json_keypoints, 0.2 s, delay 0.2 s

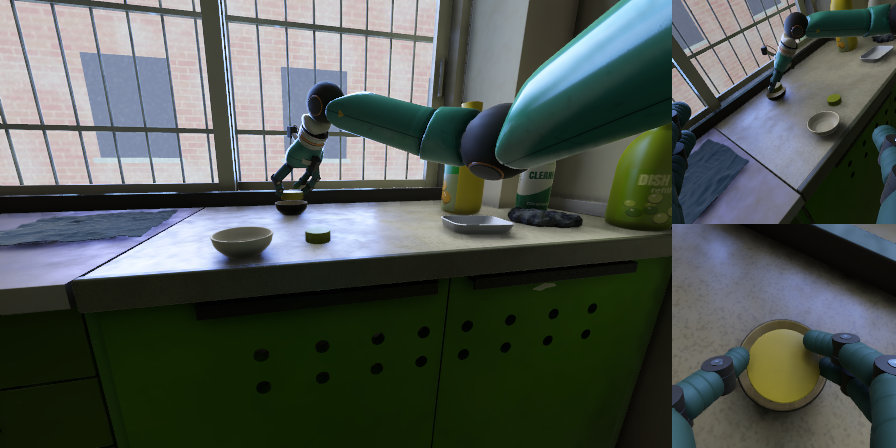R 776 -290 66, 68 5 -73, 18 -98 11, 43, tips 0 -33 145, 12 22 145, -12 32 147. L 442 134 241, 50 -85 -18, -82 -40 -41, 126, tips 0 75 145, 12 -74 147, -12 -74 147. Camera 169 -49 126, 83 -51 -23, -52 -85 0
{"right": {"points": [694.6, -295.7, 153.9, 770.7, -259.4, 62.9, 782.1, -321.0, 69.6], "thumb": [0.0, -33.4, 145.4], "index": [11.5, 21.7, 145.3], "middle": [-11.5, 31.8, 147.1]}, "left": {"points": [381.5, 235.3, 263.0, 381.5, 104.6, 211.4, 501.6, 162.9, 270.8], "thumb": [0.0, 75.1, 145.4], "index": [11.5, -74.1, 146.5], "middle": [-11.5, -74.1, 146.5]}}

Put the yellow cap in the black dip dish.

{"right": {"points": [699.1, -296.0, 146.8, 776.5, -266.3, 56.6, 785.3, -314.4, 61.7], "thumb": [0.0, -28.2, 144.4], "index": [11.5, 23.7, 145.6], "middle": [-11.5, 23.6, 145.5]}, "left": {"points": [381.5, 235.2, 263.0, 381.5, 104.5, 211.4, 501.6, 162.7, 270.7]}}
